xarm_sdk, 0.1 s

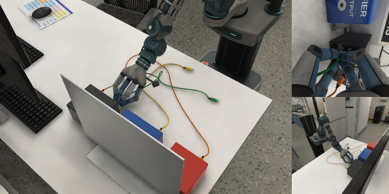R 816 -30 51, 88 3 -48, 36 -70 62, 7, tips 0 -18 157, 9 0 157, 0 8 157, -17 0 156. Camera 1213 536 994, -41 -42 -81, -68 73 -4
arm.set_servo_cartesian([815.9, -29.7, 50.9, 127.6, -38.5, 66.3])
arm.set_gripper_position(39)
arm.move_thumb(0.0, -18.0, 156.5)
arm.move_index(9.4, 0.0, 157.2)
arm.move_middle(0.0, 8.4, 157.3)
arm.move_ring(-16.9, 0.0, 156.2)

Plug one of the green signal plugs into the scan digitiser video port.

arm.set_servo_cartesian([822.9, -29.3, 51.9, 127.4, -38.6, 66.5])
arm.set_gripper_position(0)
arm.move_thumb(0.0, -1.9, 147.5)
arm.move_index(-15.6, 0.0, 140.2)
arm.move_middle(0.0, -17.6, 139.3)
arm.move_ring(6.1, 0.0, 142.2)
